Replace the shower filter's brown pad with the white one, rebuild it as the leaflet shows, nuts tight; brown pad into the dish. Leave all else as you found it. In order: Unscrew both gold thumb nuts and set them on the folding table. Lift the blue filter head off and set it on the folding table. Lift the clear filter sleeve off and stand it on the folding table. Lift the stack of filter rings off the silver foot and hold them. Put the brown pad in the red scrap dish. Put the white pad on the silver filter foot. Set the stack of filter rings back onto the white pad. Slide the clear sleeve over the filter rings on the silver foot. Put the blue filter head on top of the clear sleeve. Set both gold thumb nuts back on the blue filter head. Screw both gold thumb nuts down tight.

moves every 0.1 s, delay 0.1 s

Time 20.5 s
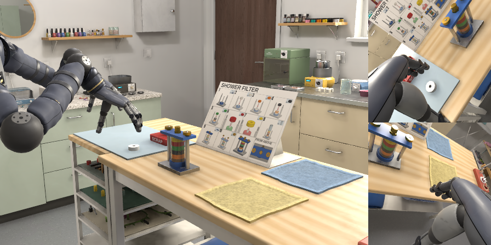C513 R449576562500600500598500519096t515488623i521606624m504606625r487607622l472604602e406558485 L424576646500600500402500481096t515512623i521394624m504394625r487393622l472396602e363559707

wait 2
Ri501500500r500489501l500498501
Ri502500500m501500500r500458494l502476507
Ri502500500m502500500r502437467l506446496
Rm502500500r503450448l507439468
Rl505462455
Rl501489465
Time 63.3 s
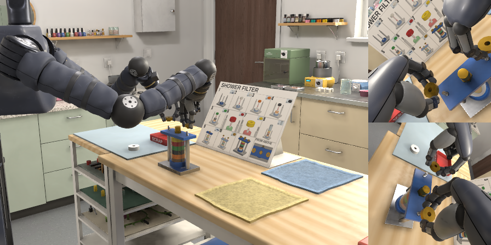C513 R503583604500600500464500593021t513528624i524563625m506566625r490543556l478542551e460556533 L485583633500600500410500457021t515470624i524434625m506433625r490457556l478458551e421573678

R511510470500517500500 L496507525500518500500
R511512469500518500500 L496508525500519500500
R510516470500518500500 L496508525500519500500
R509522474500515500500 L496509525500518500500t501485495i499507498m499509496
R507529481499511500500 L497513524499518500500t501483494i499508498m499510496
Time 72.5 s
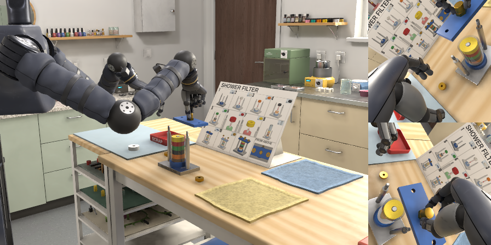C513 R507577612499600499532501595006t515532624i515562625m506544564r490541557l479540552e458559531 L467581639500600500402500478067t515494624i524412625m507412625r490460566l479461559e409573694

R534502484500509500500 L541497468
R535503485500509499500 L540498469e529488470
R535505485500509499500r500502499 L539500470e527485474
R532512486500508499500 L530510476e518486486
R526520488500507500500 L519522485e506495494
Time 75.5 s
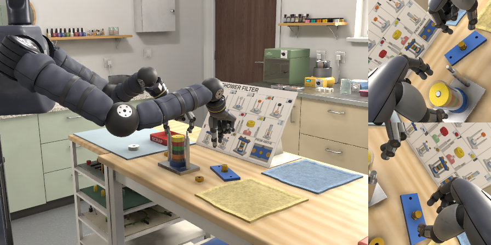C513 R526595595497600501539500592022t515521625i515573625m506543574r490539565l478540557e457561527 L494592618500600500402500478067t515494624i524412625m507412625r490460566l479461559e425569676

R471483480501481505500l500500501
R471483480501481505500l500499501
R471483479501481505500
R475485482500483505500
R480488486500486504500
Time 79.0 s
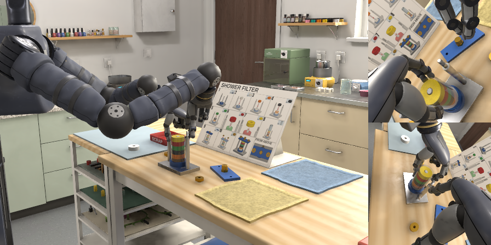C513 R505582580486599499492500600096t516488623i523602625m506606625r490540566l478539560e455559515 L494599618500600500402500478052t515489624i524421625m507421625r490460566l479461559e423572675

Lt501484499i499504500m500503499r500499498l500499498
Lt502476497i499509499m499507498r500500497l501500497
Li499511498m499510497r500500497l501499497
Lt501478496i499513498m500512497r500500497l501499498
Lr500500497l501500498
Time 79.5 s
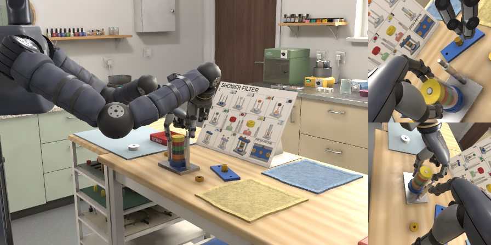C513 R505582580486599499492500600096t516488623i523602625m506606625r490540566l478539560e455559515 L494599618500600500402500478049t515485624i523421625m506421625r490460563l479460556e423572675

Lm500510498r500500497l500500498
Lr500500497l500500498
hold
Lr500499497l500499498
hold
L500495500
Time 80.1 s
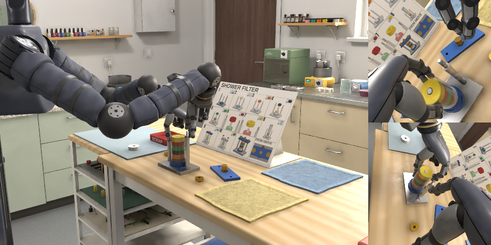C513 R505582580486599499492500600096t516488623i523602625m506606625r490540566l478539560e455559515 L494599618500600500402500478049t515485624i524421625m506421625r490460559l479460553e423572675

L500487500r500499499l500499499
L500476500
L500467500e512485500
L500463500r500499499e516477503
L500462500e517472506
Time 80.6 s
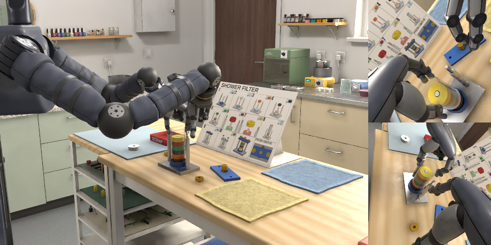C513 R505582580486599499492500600096t516488623i523602625m506606625r490540566l478539560e455559515 L494590618500600500402500478049t515485624i524421625m506421625r490458557l478458551e426569675

L500462501e515474505
L500462500e516470504
L499462500e514471504
Rt500502501i500501500m500499500 L499462501e513471502
R498499506t499515502i500493500m500491500 L494468505e507478506
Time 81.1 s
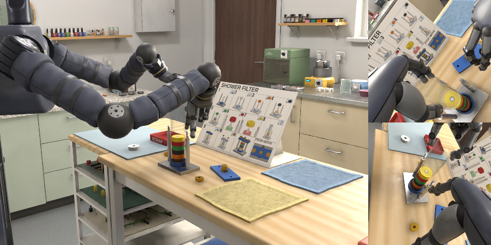C513 R505582580486599499492500600096t516488623i523602625m506606625r490540566l478539560e455559515 L494570618500600500402500478049t515485624i524421625m506421625r490458556l478458551e434554678

R495499515t500517501i500490500m500488500 L487478512e501484513
R491498529i500490499m500488500 L480488519e494486525
R487497541t500509499i500490499m500488500 L475495524500499500500e489484534
R485497549t500507500i500496500m500488500 L472499527e485481537
R484497550i500494500m500495500 L472499527e482480538
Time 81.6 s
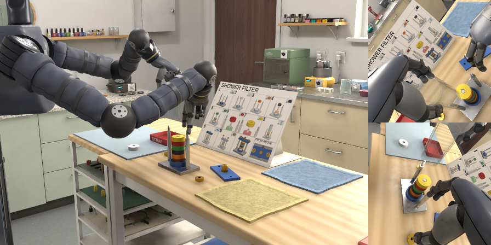C513 R502582591486599499492500600070t515506624i523589625m506591625r490540566l478539560e456560521 L486559625500600500403500478049t515485624i524421625m506421625r490458556l478458551e434544688

R485497549t500502500i500499500 L472500526e479478537
R486498546t500507500i500496500m500499500r500500499l500500499 L472501525e477477535
R489506537t499500500i500499500m500499500r499500500l501500500 L473505524e475485532
R493518523t500508500i500495500m500495499r500500499l500500499 L476513522e474497527
R496526511t500497500i500499500m500498500r500500501l500500501 L482523516e477509519
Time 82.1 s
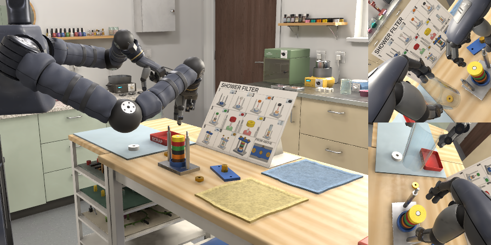C513 R494582615486599499492500600056t515513624i523584625m506585625r490540566l479539559e458560536 L471560639500600500403500477049t515485624i524421625m506421625r490458556l478458551e422534707

R499526503 L489531509
R500519499 L495535504
Rt500498500 L499537501
Rr500500499 L500537500
R500500500 L500537500
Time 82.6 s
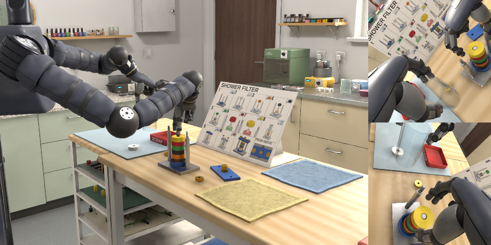C513 R493592618486599499492500600057t515511624i523583625m506583625r490540567l478539560e456565537 L466577644500600500403500477049t515485624i524421625m506421625r490458556l478458551e413542713

L499537500
L499538500
L500535500
L500532500
L500526500
